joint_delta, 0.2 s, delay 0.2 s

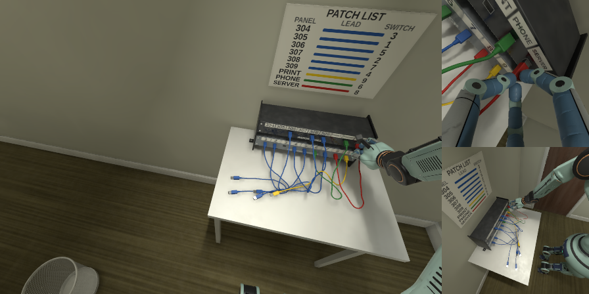R joints 25 33 109 -49 -26 97, 596 -207 171, 75 -3 -66, 26 -91 33, 6, tips 0 -7 146, 14 8 147, -8 5 145. Torso joints 266. Base. Camera 47 226 758, 61 13 -78, 21 -98 0

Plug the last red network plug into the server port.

R494512470479515528504t500492501i500500500m500500503
